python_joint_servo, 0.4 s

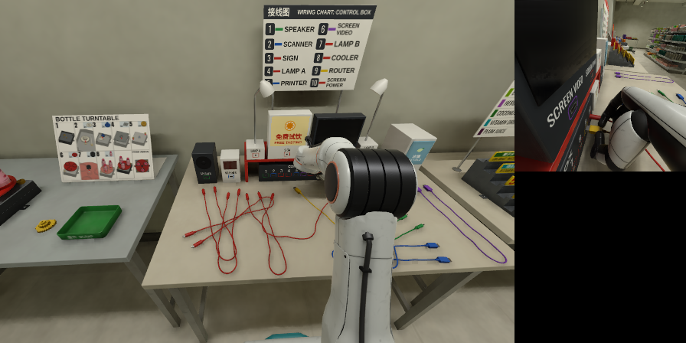R joints 6 25 99 -78 54 130, 737 -219 33, 51 -11 -85, -14 -99 5, 1, tips 23 49 154, 26 80 157, 9 64 89, -15 61 79, -31 59 72. Torso joints 341. Base. Head -3 37. Camera 28 151 622, 80 -4 -60, -5 -100 0
arm.servo_j([0.103, 0.437, 1.722, -1.359, 0.946, 2.268])
arm.gripper.move(0.001)
arm.move_thumb(0.023, 0.049, 0.154)
arm.move_index(0.026, 0.080, 0.157)
arm.move_middle(0.009, 0.064, 0.089)
arm.move_ring(-0.015, 0.061, 0.079)
arm.move_little(-0.031, 0.059, 0.072)
torso.move(0.341)
base.move(0.000, 0.000, 0.000)
head.move(-0.051, 0.644)

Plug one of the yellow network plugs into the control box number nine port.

arm.servo_j([0.084, 0.485, 1.651, -1.357, 1.013, 2.248])
arm.gripper.move(0.000)
arm.move_thumb(0.028, 0.073, 0.142)
arm.move_index(0.031, 0.057, 0.143)
arm.move_middle(0.009, 0.063, 0.089)
arm.move_little(-0.030, 0.059, 0.072)
